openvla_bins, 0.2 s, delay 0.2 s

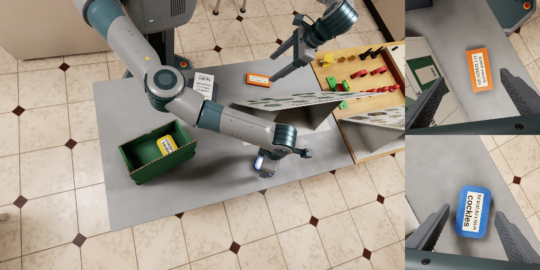R 246 114 779, 13 40 91, -40 86 -32, 79. L 280 -266 797, -40 23 89, 13 -94 31, 95. Base. Camera 769, 14 -29 -95

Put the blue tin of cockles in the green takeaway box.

128 128 128 128 128 128 30 128 128 128 128 128 128 189 128 128 128
